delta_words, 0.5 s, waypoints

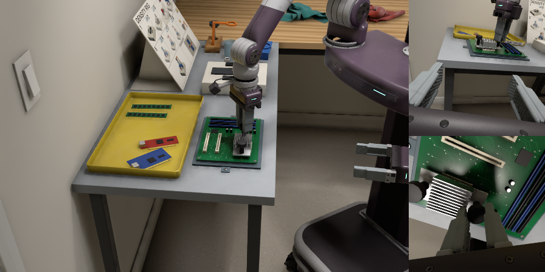R 92 740 1164, 0 100 0, -42 0 91, 24. L 369 735 976, -95 7 31, 32 2 95, 94. Base. Camera 1609, -2 55 83, 100 3 0

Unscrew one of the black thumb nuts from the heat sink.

R right 1 up 2 cw 31 open 15 L away 1 tipaway 0 B500500500
